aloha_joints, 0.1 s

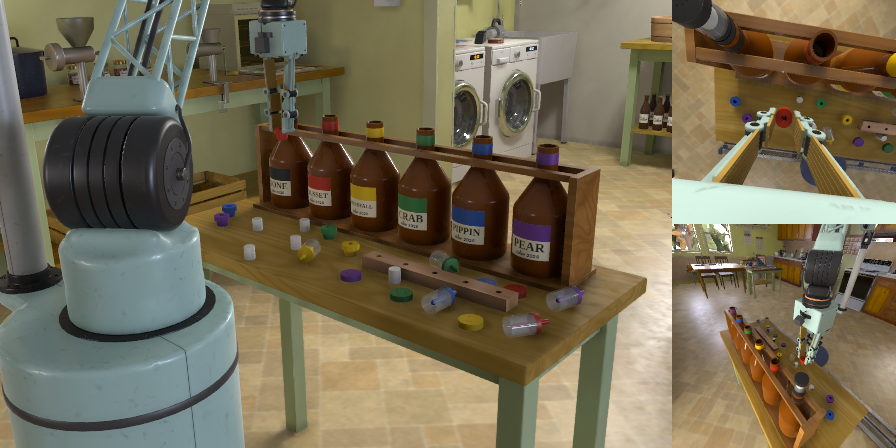R joints -35 44 77 1 59 35, 769 530 272, -1 1 -100, 0 -100 -1, 32. Torso joints 148. Camera -404 -779 586, 68 66 -32, 69 -73 -3
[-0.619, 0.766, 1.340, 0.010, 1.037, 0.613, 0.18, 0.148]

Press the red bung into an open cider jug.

[-0.583, 0.787, 1.221, 0.003, 1.132, 0.582, 0.01, 0.148]
